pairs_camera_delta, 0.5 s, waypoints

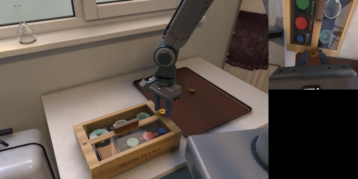R 103 77 774, 2 83 55, -66 -41 63, 40. Base. Camera 594, -1 -84 -55

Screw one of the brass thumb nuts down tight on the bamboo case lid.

position x=+1 y=+1 z=+1 rotation rx=-1.2 ry=-57.0 rz=-37.3 | base forward=+0 left=+0 turn_left=+0.0
